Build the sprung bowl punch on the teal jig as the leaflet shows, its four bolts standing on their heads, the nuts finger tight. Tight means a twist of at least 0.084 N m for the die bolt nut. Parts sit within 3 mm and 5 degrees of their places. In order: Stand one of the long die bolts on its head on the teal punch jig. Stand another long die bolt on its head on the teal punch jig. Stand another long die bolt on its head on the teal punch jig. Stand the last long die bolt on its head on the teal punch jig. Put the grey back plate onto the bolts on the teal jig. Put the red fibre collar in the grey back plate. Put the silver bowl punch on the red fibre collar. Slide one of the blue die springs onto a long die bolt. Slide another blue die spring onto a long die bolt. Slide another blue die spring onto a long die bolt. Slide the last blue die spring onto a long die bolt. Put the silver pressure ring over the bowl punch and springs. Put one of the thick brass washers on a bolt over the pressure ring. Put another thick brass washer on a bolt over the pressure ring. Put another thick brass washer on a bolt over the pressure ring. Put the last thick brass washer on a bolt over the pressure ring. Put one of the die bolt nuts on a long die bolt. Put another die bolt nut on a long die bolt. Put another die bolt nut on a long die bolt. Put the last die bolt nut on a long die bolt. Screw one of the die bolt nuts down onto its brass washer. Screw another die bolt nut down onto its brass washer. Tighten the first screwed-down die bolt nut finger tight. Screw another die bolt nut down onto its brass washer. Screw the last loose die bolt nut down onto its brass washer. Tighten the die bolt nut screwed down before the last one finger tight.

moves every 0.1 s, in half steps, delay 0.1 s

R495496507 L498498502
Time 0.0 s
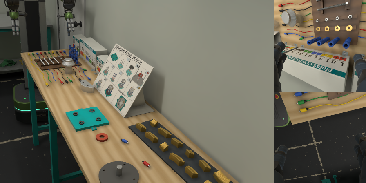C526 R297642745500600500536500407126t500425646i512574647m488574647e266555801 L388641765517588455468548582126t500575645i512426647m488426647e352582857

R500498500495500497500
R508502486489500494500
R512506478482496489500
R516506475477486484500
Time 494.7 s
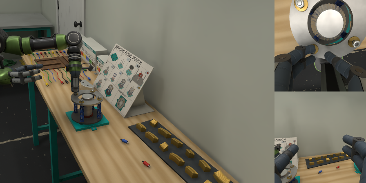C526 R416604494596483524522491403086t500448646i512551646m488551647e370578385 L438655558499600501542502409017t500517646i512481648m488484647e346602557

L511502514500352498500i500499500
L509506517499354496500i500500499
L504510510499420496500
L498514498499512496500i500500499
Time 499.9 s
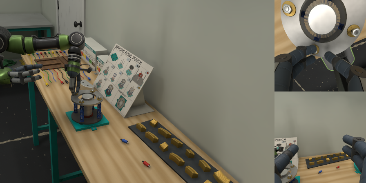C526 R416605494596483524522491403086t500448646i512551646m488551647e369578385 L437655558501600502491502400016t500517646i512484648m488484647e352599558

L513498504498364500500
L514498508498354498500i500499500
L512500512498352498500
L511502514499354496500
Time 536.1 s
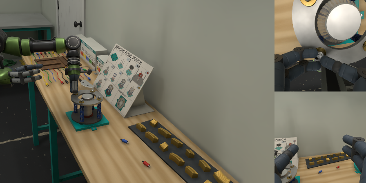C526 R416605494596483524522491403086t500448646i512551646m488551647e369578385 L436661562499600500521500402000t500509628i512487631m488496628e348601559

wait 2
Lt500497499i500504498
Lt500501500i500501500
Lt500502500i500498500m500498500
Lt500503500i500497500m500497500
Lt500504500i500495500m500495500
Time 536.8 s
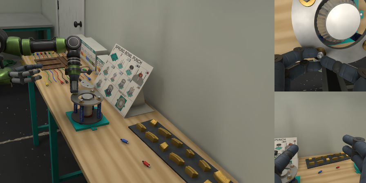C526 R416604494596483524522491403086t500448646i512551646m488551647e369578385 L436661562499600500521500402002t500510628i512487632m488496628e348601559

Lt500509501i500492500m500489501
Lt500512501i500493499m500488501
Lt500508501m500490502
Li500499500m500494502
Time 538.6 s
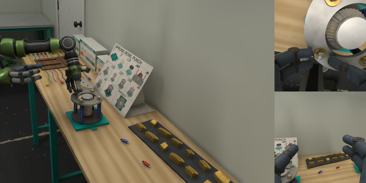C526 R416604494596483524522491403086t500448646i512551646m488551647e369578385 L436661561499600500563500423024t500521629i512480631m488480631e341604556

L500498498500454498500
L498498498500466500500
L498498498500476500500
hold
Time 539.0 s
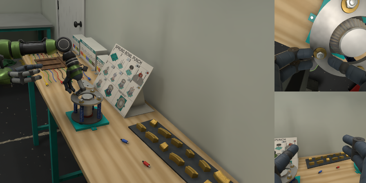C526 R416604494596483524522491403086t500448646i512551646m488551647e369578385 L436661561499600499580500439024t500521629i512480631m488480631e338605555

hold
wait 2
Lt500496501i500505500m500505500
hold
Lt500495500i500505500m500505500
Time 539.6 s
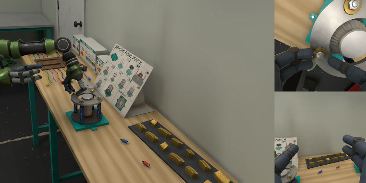C526 R416604494596483524522491403086t500448646i512551646m488551647e369578385 L436661561499600499581500441021t500520630i512482631m488482631e337605555

Lt500495500i500505500m500505500
Lt500495500i500505500m500505500
Lt500495500i500505500m500505500
Lt500495500i500501500m500505500
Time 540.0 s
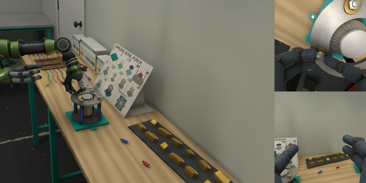C526 R416604494596483524522491403086t500448646i512551646m488551647e369578385 L436661561499600499581500441009t500514630i512487631m488488631e337605555

Lt500495500m500505500
Lt500500499m500505500
Lt500497498i500504498m500502499
Lt500496497
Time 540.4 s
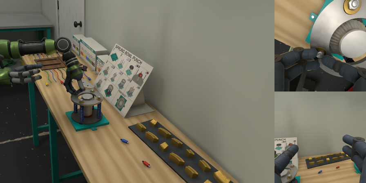C526 R416604494596483524522491403086t500448646i512551646m488551647e369578385 L436661561500600499581500441004t500511630i512487631m488494631e337605555

Lt500496498i500505498m500500499
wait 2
Lt500498499
Lt500497499i500505498m500501499
L496502501500506500500
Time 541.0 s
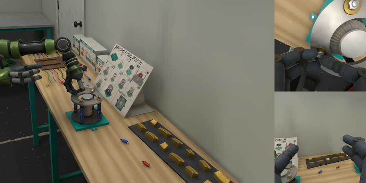C526 R416604494596483524522491403086t500448646i512551646m488551647e369578385 L436661561500600499581500441001t500509628i512488631m488494629e337605555

L496502503500534500500t500496498i500506497m500502499
L495502505500566500500
L495502505500590500500t500495497m500502499
L495502505500596500500t500494497i500508496
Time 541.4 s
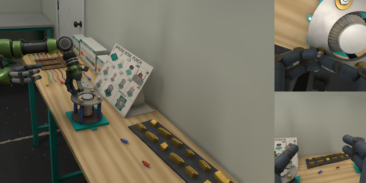C526 R416604494596483524522491403086t500448646i512551646m488551647e369578385 L436661561499600500560500420001t500509628i512487631m488496629e341604557

L497500505500570500500
L496500503498540500500t500493496m500501499
Li500509495m500502499
Lt500493496
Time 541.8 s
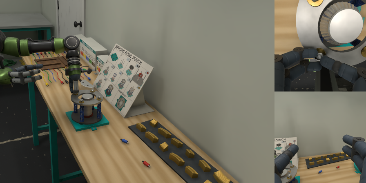C526 R416605494596483524522491403086t500448646i512551646m488551647e369578385 L436661561500600500532500405000t500508628i512487631m488497628e346602558

L494500503500500500500t500492495i500510495m500502499
Lm500502499
Lt500496498i500505498m500501500
Lt500499500i500500499m500499500
Lt500502500i500498500m500498500
Lt500503500i500497500m500496500
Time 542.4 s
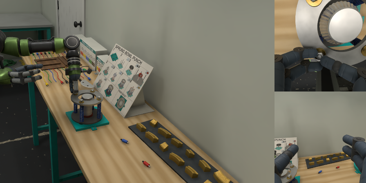C526 R416604494596483524522491403086t500448646i512551646m488551647e370578385 L436661561499600500532500405000t500509628i512487631m488497628e346602558

Lt500504500i500495500m500495500
L498500500t500509501i500492500m500488502
Lt500512501i500494499m500487502
Lt500509501i500497499m500489502
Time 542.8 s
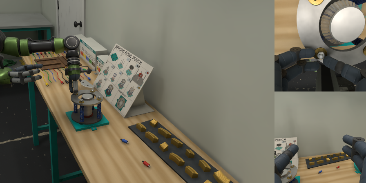C526 R416604494596483524522491403086t500448646i512551646m488551647e369578385 L436661562499600500532500405017t500518629i512480631m488487629e346602558

Lt500504501
Lm500497501
Lt500499500m500498501
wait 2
L496478501
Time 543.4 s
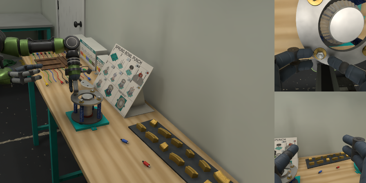C526 R416604494596483524522491403086t500448646i512551646m488551647e369578385 L436661562499600500532500405024t500521629i512479630m488480631e346602558

L498458502500496498500
L512454510500484498500
L527464518500470500500
L547480526500454500500
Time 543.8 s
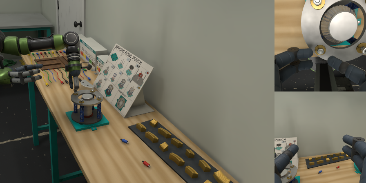C526 R416604494596483524522491403086t500448646i512551646m488551647e369578385 L438655563500600500539500408024t500521629i512479630m488480631e347602559

L558490531500444500500
L565496534500438500500
L563498534500438498500
L556500531502446498500
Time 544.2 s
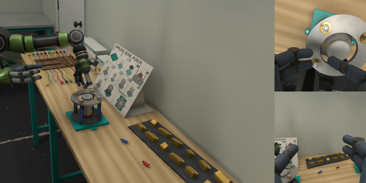C526 R416604494596483524522491403086t500448646i512551646m488551647e369578385 L449654568499600499568500427024t500521629i512479630m488480631e353599560

L545504525502454498500
L531514517502470498500
L516526509500482500500
L505524505500492500500
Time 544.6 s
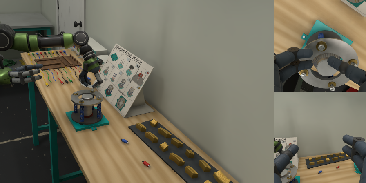C526 R416604494596483524522491403086t500448646i512551646m488551647e370578385 L455656571500600500582500443024t500521629i512479630m488480631e357597561

hold
hold
hold
hold
L498498500500494498500
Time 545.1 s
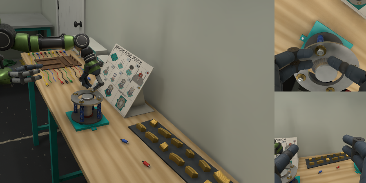C526 R416604494596483524522491403086t500448646i512551646m488551647e370578385 L456658572500600500583500444024t500521629i512479630m488480631e357597561

L498500500500486498500
L498502500500474500500
L498502498500464500500
L500502498500458500500
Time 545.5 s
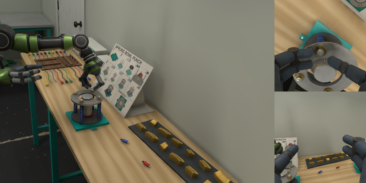C526 R416604494596483524522491403086t500448646i512551646m488551647e370578385 L456658572500600500588500453024t500521629i512479630m488480631e356597560

L500504498502454500500
L498504500500458500500
L498504500500464500500
L498508500500476498500
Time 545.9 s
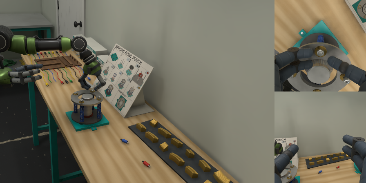C526 R416604494596483524522491403086t500448646i512551646m488551647e370578385 L456659571500600500597500476024t500521629i512479630m488480631e354598558

L498514500
hold
L498506500500498500500
hold
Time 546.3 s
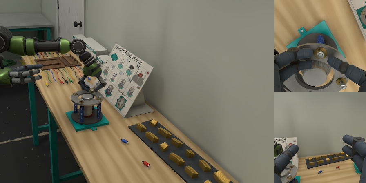C526 R416604494596483524522491403086t500448646i512551646m488551647e370578385 L456661571500600500599500484024t500521629i512479630m488480631e354599558

hold
L496500501
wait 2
Lt500496500i500504500m500504500
Lt500495500i500505500m500505500
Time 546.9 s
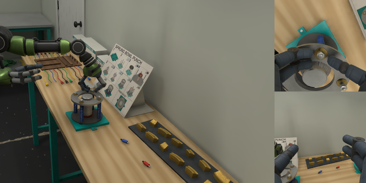C526 R416604494596483524522491403086t500448646i512551646m488551647e370578385 L456661571500600500599500485023t500520629i512480630m488481631e354599558

Lt500495500m500505500
Lt500495500i500505500m500505500
Lt500495500i500505500m500505500
Lt500495500i500505500m500505500
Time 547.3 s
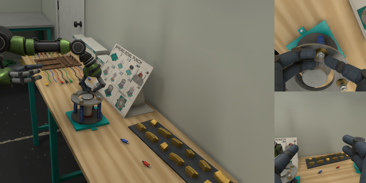C526 R416604494596483524522491403086t500448646i512551646m488551647e370578385 L456661571500600500599500485010t500514629i512486630m488487631e354599558

Lt500499500i500505500m500505500
Lt500501500i500499500m500505500
Li500499500m500505500
Lt500498499i500501499m500500499
